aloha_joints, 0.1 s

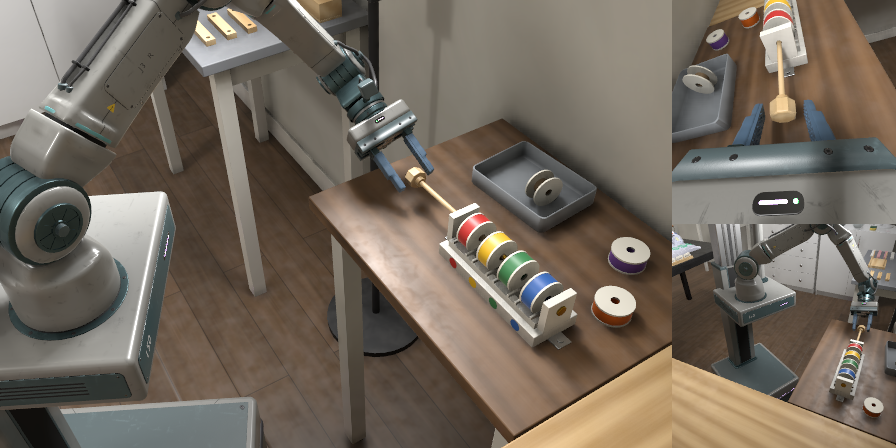R joints -49 54 -8 90 -59 67 -26, 578 233 833, 49 -71 -51, -87 -45 -21, 48. Torso joints 461. Camera 438 -685 1591, 0 73 -68, 100 -5 -4
[-0.855, 0.942, -0.134, 1.570, -1.032, 1.169, -0.461, 0.43, 0.461]

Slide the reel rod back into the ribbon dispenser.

[-0.851, 0.942, -0.136, 1.572, -1.035, 1.163, -0.461, 0.43, 0.461]
